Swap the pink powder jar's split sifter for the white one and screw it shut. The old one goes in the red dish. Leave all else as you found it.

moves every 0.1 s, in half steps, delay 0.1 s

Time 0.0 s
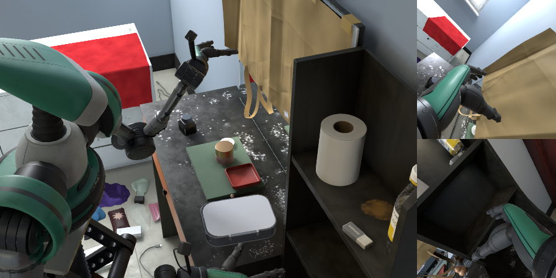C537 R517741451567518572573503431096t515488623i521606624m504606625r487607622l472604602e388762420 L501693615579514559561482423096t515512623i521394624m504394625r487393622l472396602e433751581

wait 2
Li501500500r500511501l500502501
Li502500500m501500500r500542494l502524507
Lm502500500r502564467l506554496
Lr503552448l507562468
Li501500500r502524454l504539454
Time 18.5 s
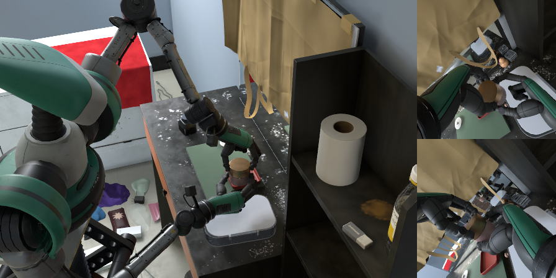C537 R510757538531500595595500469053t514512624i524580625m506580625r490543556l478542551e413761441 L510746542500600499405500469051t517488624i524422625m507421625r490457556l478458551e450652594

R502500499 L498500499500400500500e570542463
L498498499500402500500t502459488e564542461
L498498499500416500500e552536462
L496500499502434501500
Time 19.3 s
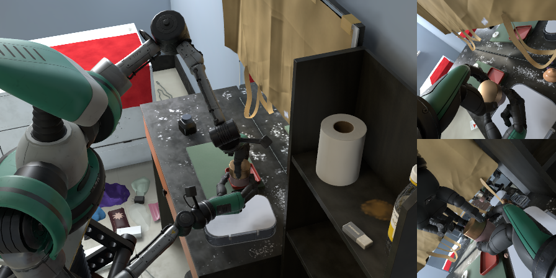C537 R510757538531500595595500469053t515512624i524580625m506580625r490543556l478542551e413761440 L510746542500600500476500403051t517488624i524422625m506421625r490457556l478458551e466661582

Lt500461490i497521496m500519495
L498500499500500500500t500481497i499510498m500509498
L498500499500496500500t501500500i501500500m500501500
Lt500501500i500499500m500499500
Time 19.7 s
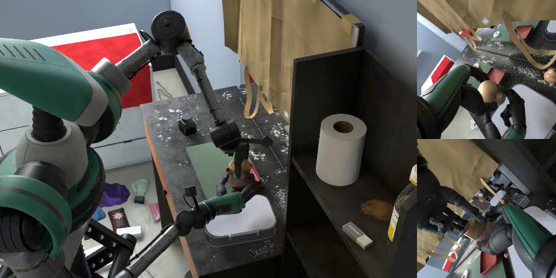C537 R510757538531500595595500469053t515512624i524580625m506580625r490543556l478542551e413761440 L510747542500600501478501402054t518489624i525421625m507420625r490457556l478458551e466661582

Lt500502500i500499500m500499500
Lt499501500i499499500m500498500
Lt499502500i499498500m500497500
L500500500498514499500t499508499i499491500m500491500r500501502l500501501
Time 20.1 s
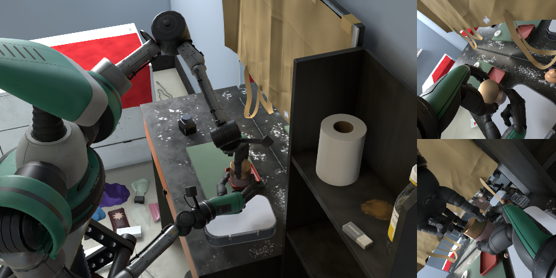C537 R511757538531500595595500469053t516512624i523580625m506580625r490543556l478542551e414761441 L510747542500600501478501402058t517491624i524418625m507418625r490457556l478458551e466661582

L500500500500536500500t498507500i499489500r500502506l501502505
L499498502500562500500t498504500i500492500m500495500r500501505l500501504
L499498502500584500500t499500500i500499500r500501503l500501503e456508563
L499498502500594500500t499498500i500502500m500501500r500502504l501502503
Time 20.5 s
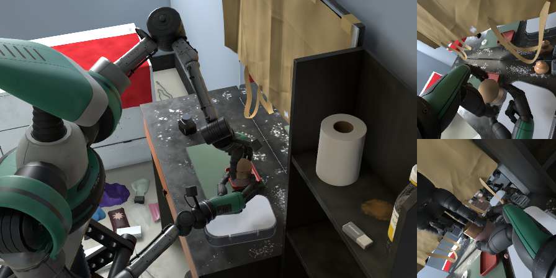C537 R511757537531500595595500469053t517512624i523581625m506580625r490543556l478542551e414761441 L510747542500600500439500421072t515497624i524409625m507410625r490459561l478460555e460661590

L500500500500598500500i500503500l501502503
L500500500500598500500
L498500499500598500500r500500502
L498498499500596500500l500499501
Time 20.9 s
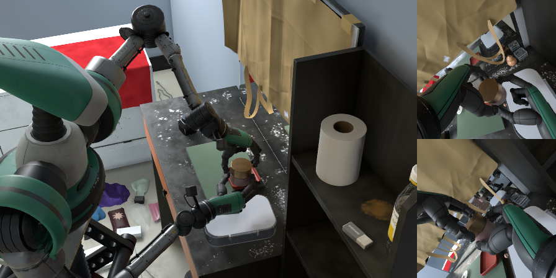C537 R511757538531500595595500469053t517512624i523581625m506580625r490543556l478542551e414761441 L510747542499600501401499483069t515496624i523411625m507411625r490461564l479462558e445669607

L500498500500592500500
L500500500498588499500r500499501
Rt503542488i498478496m500483496 L502500501498582499500l501500501
L502498501500580500500
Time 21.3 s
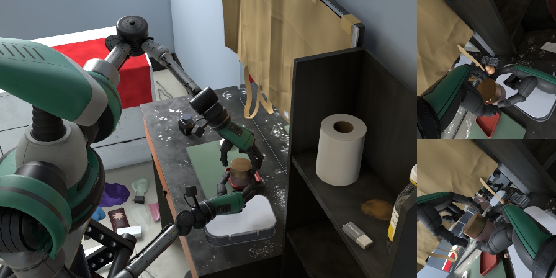C537 R511757538531500595595500469053t517512624i523581625m506580625r490543556l478542551e414761441 L510747542500600500412500547069t515496624i523411625m507411625r490460566l478461559e433680615

L500498500500578500500
L499500502500576500500
Rt502541488 L499500502500578500500
L500500500500584500500
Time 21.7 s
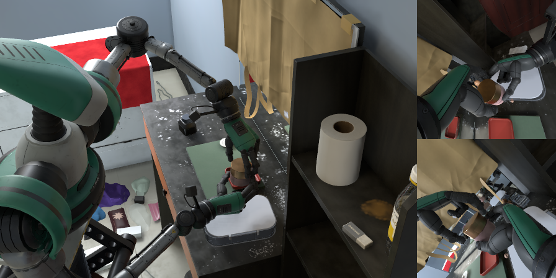C537 R511757538531500595595500469053t516513624i523581625m506580625r490543556l478542551e414761441 L510747542500600501459499591069t515496624i523411625m507411625r490460566l479461559e436678614

L501498498500590500500
L501498496499594502500
L499498496498594501500
L499500496498578499500
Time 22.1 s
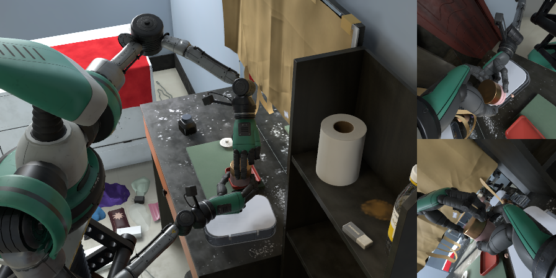C537 R511757538532500595595500468053t515513624i523581625m506580625r490543556l478542551e414761441 L510747542500600500526500597069t515496624i523411625m507411625r490460566l479461559e450674605

L499500498500556500500
L498498499500530500500
L499498502500510500500
hold
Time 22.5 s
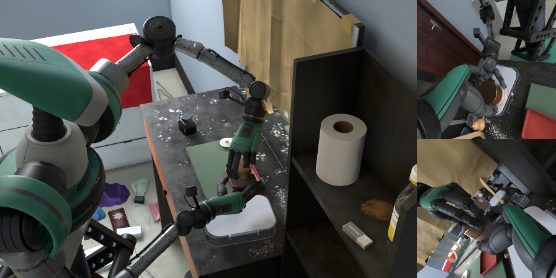C537 R511757538531500595595500469053t515513624i523581625m506580625r490543556l478542551e414761441 L510746542500600500545500589069t515496624i523411625m507411625r490460566l479461559e456673601

hold
L500500500500502500500t500496500i500503500m500503500
L500500500500504500500t500494500i500505500m500505500
L500500500500504500500t500494500i500505500m500505500
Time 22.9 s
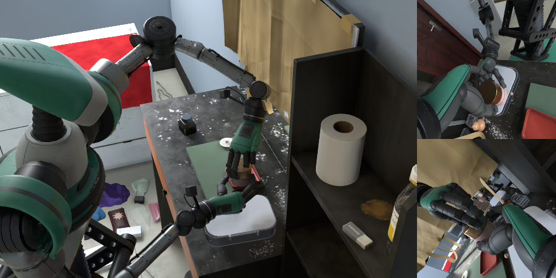C537 R511757538531500595595500469053t515513624i523581625m506580625r490543556l478542551e414761441 L510747542500600500546500589064t515493624i523414625m507414625r490460566l479461559e456673600

Lt500495500i500505500m500505500
Lt500495500i500505500m500505500
Li500505500m500505500
Lt500501500i500505500m499500500
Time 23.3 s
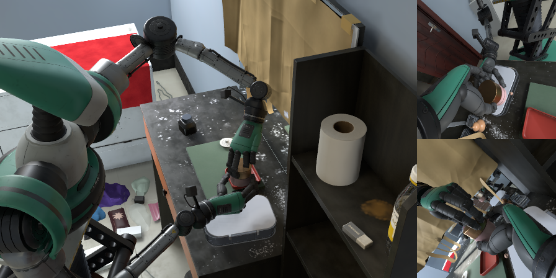C537 R511757538531500595595500469053t515513624i523581625m506580625r490543556l478542551e414761441 L510747542500600500547500588055t515489624i524419625m507418625r490460566l479461559e456673600

Lt500494500i500502500m500502500
Lt501482498i499507499m500507498r500500498l500499498
L498498499500496500500t502471495i499511498m500513497r500500497l500500497
L498498499500478500500t502470494i499514498m500514497l501500497
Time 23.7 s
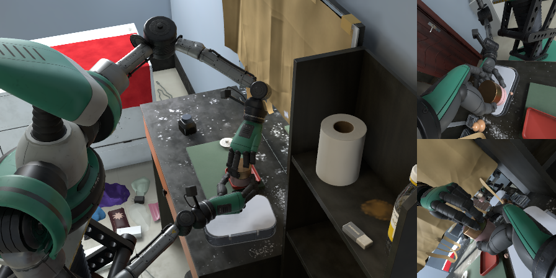C537 R511757538531500595595500469053t515513624i523581625m506580625r490543556l478542551e414761441 L510747542500600500544500590052t514487624i524421625m506419625r490460564l479461557e456673600

L499498498500454500500t503469494i499515498m499515497r500500497l501499497
L500498500501430498500r500500497l501499497
L500498500501412498500
L500498500500406500500r500500497l500500498
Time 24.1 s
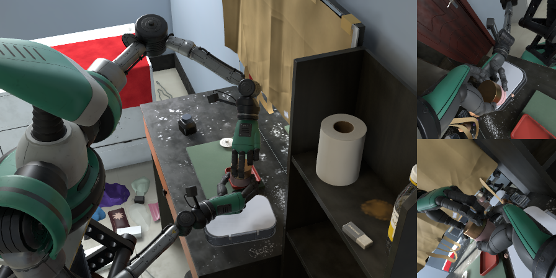C537 R511757538531500595595500469053t515513624i523581625m506580625r490543556l478542551e414761441 L510747542500600501499499600052t515487624i524421625m506419625r490460561l479460554e446675608

L500500500500406500500
L501500498500414500500r500499497l500500498
Rt502541488i499478496 L501498498498422499500
L500498500498426499500e479480503
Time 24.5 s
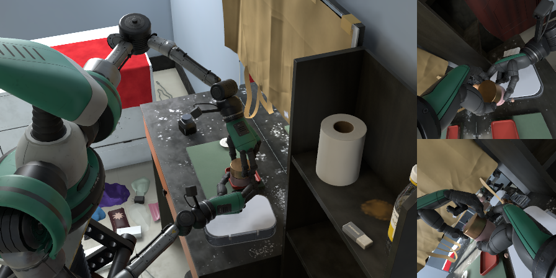C537 R511757538531500595595500469053t515513624i523581625m506580625r490543556l478542551e414761441 L510747541500600500439500579052t515487624i524421625m506419625r490459558l479460552e435676614

L500498500500428500500r500499498l500499499e490478499
L502498501502430501500e502502501
L502500501500424500500e513516499
L501500502501412498500r499499499l500499499e533500486
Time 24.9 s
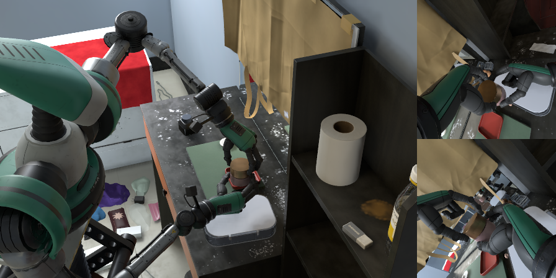C537 R511757538531500595595500469053t514513624i524580625m506581625r490543556l478542551e414761441 L510746541499600500407499536052t515487624i524421625m506419625r490458556l479459551e435676614

L504498501501404498500
Rt505541488 L504498499500402500500
L502498499500402500500
L502498501500402500500
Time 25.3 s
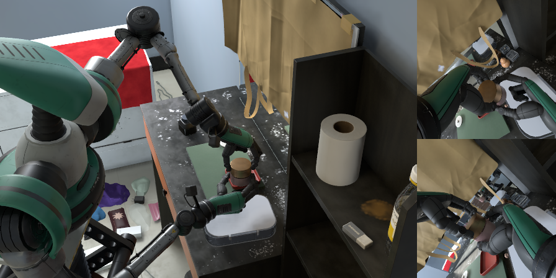C537 R511757538531500595595500469053t513513624i524580625m506581625r490543556l478542551e414761441 L511746542500600500406500465052t515487624i524421625m506419625r490458556l478458550e449665603

L502498501500402500500
L501500502500400500500e566488424
L499500502500410500500
L500498500500428500500
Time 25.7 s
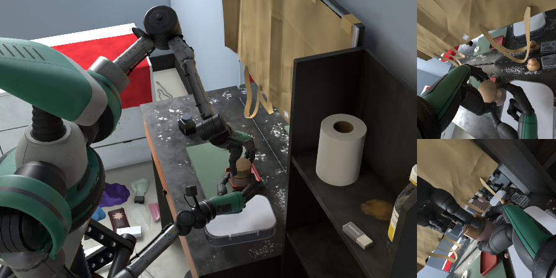C537 R511757538531500595595500469053t513513624i525580625m506581625r490543556l478542551e414761441 L511746542500600500452500412052t515487624i524421625m506419625r490458556l478458550e463661587

Rt506541488 L500498500500450500500
L498498501500476500500
hold
hold
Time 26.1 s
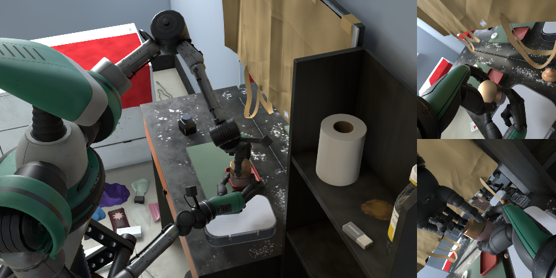C537 R511757538531500595595500469053t514513624i525580625m506581625r490543556l478542551e414761441 L511746542500600500473500404052t515487624i524421625m506419625r490458556l478458550e466661583

L500500500
Lt501483498i499508499m501508499
Rt507541488i497478496 L500500500500496500500t500498500i500501500m500501500
L500500500500494500500t500501500i500499500m500499500
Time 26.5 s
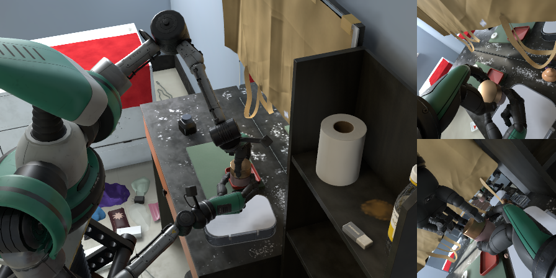C537 R511757538531500595595500469053t514513624i524580625m506581625r490543556l478542551e414761441 L511746542500600500474500403053t515488625i524421625m506419625r490458556l478458550e466661583

Lt500501500i500498500m499498500
Lt500501500i500498500m500498500
Lt500502500i500497500m500497500
L500498500500510500500t500507500i500493500m500493500r500502502l500501501
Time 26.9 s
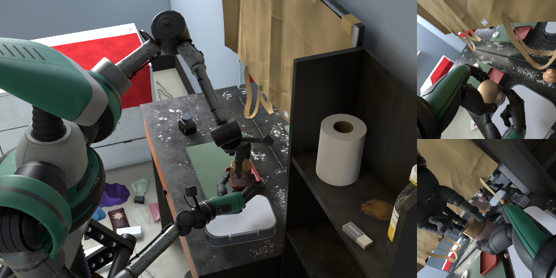C537 R511757538531500595595500469053t517513624i524581625m506580625r490543556l478542551e414761441 L511746542500600500474500403059t515491625i524417626m506416625r490458556l478458550e466661582

L500498500500532500500t500507500m500494500r500502506l501502505
L499498502500556500500t500504500i499495500r500501505l500502504
L498500501500578500500r500500504l500500505
L498500501500592500500t500499500r500500502l500501504
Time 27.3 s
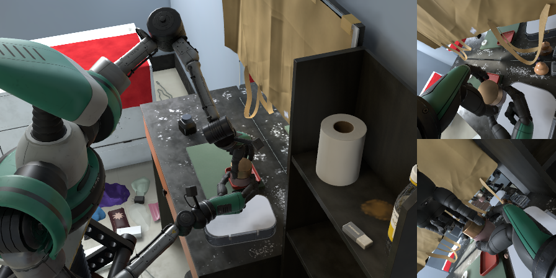C537 R511757538531500595595500469053t517513624i524581625m506580625r490543556l478542551e414761441 L511746542500600500433500426070t515496625i524411626m506411625r490459561l478460556e460661590

L498498499500596500500r500500502l501501504
L500498500500596500500r500500502e428544582
Rt503541488 L500500500500598500500r500500502l501500502
L500500500500596500500r500500502
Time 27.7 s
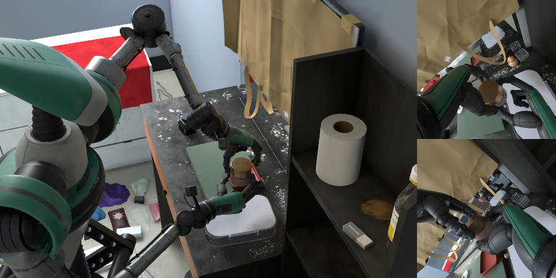C537 R511757538531500595595500469053t517513624i524581625m506580625r490543556l478542551e414761441 L511746542499600501400499490069t515496625i523411626m506411625r490460564l479461559e445669607

L500498500500594500500r500500502
L500498500498590499500
L500498500498584499500r500500501
L501500502500578500500
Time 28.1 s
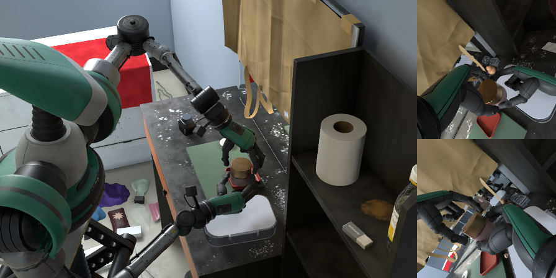C537 R511757538531500595595500469053t516513624i524581625m506580625r490543556l478542551e414761441 L511746542500600500412500547069t515496625i523411626m506411625r490460566l479461560e434679615

L501500502500574500500
Rt502541488 L500500500500574500500
L500498500500576500500
L500498500500582500500
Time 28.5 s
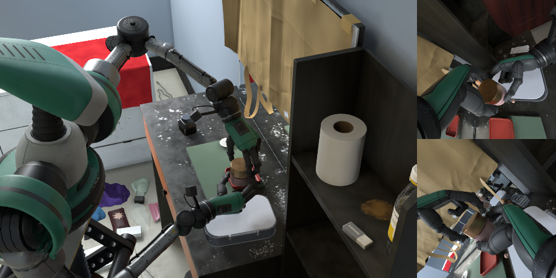C537 R511757538531500595595500469053t515513624i524581625m506580625r490543556l478542551e414761441 L511746542500600501450499587069t515496625i523411626m506411625r490460566l479461560e437678613

L501500498500588500500
L499500498499594502500
L499498498498594501500
L501498496498582499500
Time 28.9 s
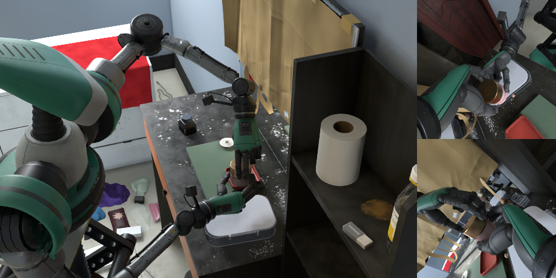C537 R511757538532500595595500468053t515513624i524581625m506581625r490543556l478542551e414761441 L511746542500600500516500599069t515496625i523411626m506411625r490460566l479461560e450674606

L501498498500562500500
L498500499500534500500
L498500499500512500500
hold
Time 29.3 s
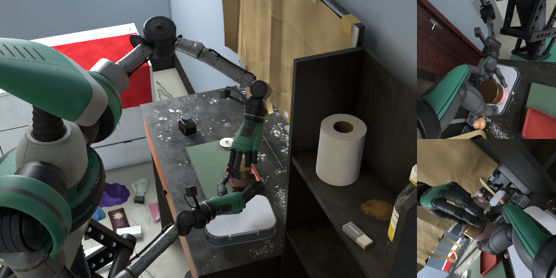C537 R511757538531500595595500469053t515513624i524581625m506581625r490543556l478542551e414761441 L511746542500600500544500590069t515496625i523411626m506411625r490460566l479461560e456674600

hold
L500500500500502500500t500499500i500501500m501502500
L500500500500506500500t500496500i500504500m501505500
hold
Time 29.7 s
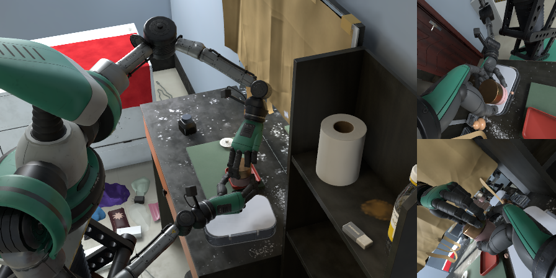C537 R511757538531500595595500469053t515513624i524581625m506581625r490543556l478542551e414761441 L511746542500600500546500589067t515495625i523412626m506413625r490460566l479461560e457674600

Lt500496500i500504500m500505500
Lt500496500i500504500m500505500
Lt500496500i500504500m500505500
Lt500496500i500505500m500505500
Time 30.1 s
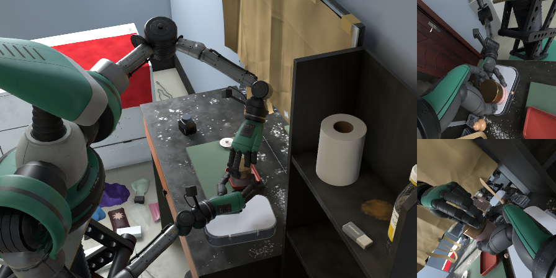C537 R511757538531500595595500469053t515513624i524581625m506581625r490543556l478542551e414761441 L511746542500600500547500588056t515490625i523418626m507419625r490460566l479461560e457673600

Lt500501500i500505500m499500500
Lt500496500i500502500m500502500
L500498500500496500500t501484498i500506499m500507498r500500498l500500498
L499498502500478500500t502472496i499511499m500513497r500500497
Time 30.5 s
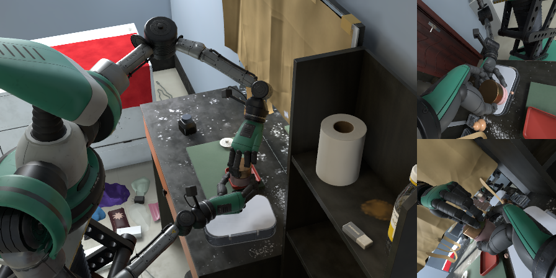C537 R511757538531500595595500469053t515513624i524581625m506581625r490543556l478542551e414761441 L511746542500600500546500589054t515489625i524419626m506420625r490460565l479461560e457673600

L499498502500454500500t502471494i499513498m499514496l501500497
L498498501500428500500t503470494i499516498m499516496r500500497l501499497
L497498503501412498500m499517496r500500497
L497498503501406498500m500517496l501500498
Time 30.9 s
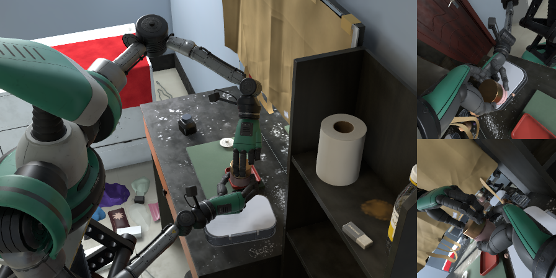C537 R511757538531500595595500469053t515513624i524580625m506580625r490543556l478542551e414761441 L511746542500600501498499600052t514487624i524419625m506420625r490460561l479460556e446675608

L498500501500406500500r500500497l500500498
L498500499500414500500
L498498499500422500500r500499497l500500498
L499498502501424498500
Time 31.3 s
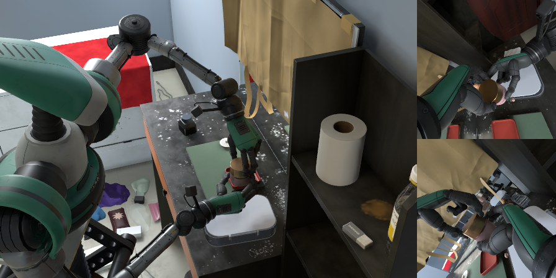C537 R511757538531500595595500469053t514513624i524580625m506581625r490543556l478542551e414761441 L511746542499600500438500579052t514487624i524420626m506420625r490460559l479460554e435678614

Rt506541488m500482495 L498500501501426498500t504471494r500499498l500499498
L498498499500426500500e499508502
L498498499502422501500e515512498
L499500502502414499500i498516498r500499499l500499499e536486483
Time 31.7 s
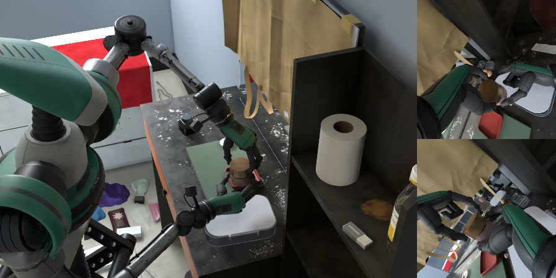C537 R511757538531500595595500469053t514513624i524580625m506580625r490543556l478542551e414761441 L510746542499600499403499525052t515487624i524420626m506420625r490459557l478459552e434679615

L500500500502406499500
L498498499501402498500
L498498499502402499500
L500500500502402501500
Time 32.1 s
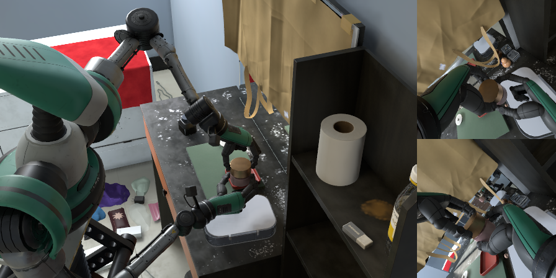C537 R511757538531500595595500469053t514513624i524580625m506580625r490543556l478542551e414761441 L510746542500600499407500463052t516487625i524420626m506421625r490458556l478459551e448667604

L501500498502402501500e578468417
L501500498502402501500
L499500498502412501500
L499498498502430501500
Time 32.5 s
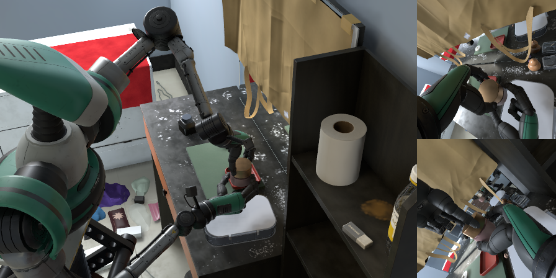C537 R511757537532500595595500468053t515513624i524580625m506580625r490543556l478542551e414761441 L510746542501600499453500412052t516487625i524420626m506421625r490458556l478459551e462662588

L498498499501454502500
L498496499501480502500
L500494500500496500500
L500490500
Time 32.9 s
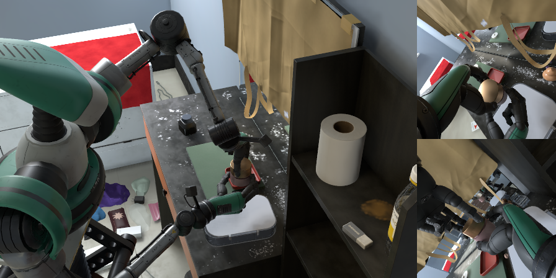C537 R511757538531500595595500469053t516513624i524580625m506580625r490543556l478542551e414761440 L510745542500600500473500404052t516487625i524420626m506421625r490458556l478459551e465661584

L500490500500500500500
hold
hold
hold
L498482499
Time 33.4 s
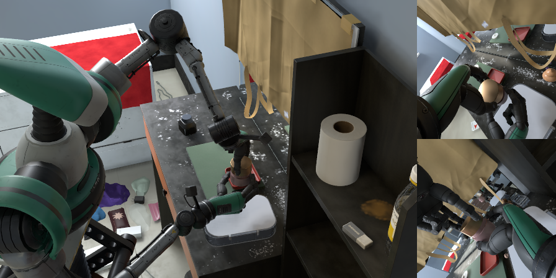C537 R511757538531500595595500469053t516513624i524580625m506580625r490543556l478542551e414761440 L510744542500600500473500404052t516487625i524420626m506421625r490458556l478459551e465661584

L495464503500506500500
L484458521500524500500
L469464539500542500500
L460484547500552500500t501470493i498516497m500515496r499499500
